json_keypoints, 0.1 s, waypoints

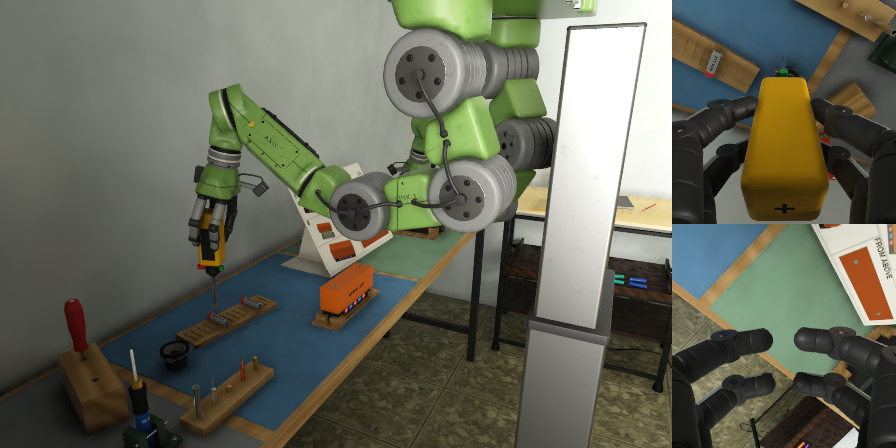R 359 -433 215, 26 -22 -94, 72 -60 34, 14, tips 18 -15 131, 18 15 131, -18 14 130, -18 -15 130. L 515 213 287, 23 11 -97, -39 92 1, 35, tips 18 25 146, 18 -26 146, -18 -25 145, -18 25 145. Base. Camera -148 871 599, 48 -82 -30, -87 -50 -2
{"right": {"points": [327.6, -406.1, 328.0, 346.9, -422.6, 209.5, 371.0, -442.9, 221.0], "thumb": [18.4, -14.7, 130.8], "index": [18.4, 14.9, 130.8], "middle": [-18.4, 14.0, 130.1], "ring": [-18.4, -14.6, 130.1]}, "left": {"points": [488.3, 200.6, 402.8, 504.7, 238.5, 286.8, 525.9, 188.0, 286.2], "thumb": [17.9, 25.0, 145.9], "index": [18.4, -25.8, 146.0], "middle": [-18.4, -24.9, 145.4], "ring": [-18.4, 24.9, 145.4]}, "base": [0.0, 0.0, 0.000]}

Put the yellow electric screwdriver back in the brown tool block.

{"right": {"points": [326.9, -406.0, 327.6, 346.3, -422.8, 209.1, 370.6, -443.2, 220.9], "thumb": [18.4, -13.9, 130.7], "index": [18.4, 14.8, 131.3], "middle": [-18.4, 14.1, 130.1], "ring": [-18.4, -14.2, 130.1]}, "left": {"points": [525.1, 276.9, 395.3, 535.8, 311.6, 279.2, 561.1, 280.8, 279.2], "thumb": [16.2, -8.2, 130.8], "index": [23.4, 23.8, 115.9], "middle": [-13.4, 22.0, 118.2], "ring": [-13.4, -21.9, 116.3]}, "base": [0.0, 0.2, 0.000]}
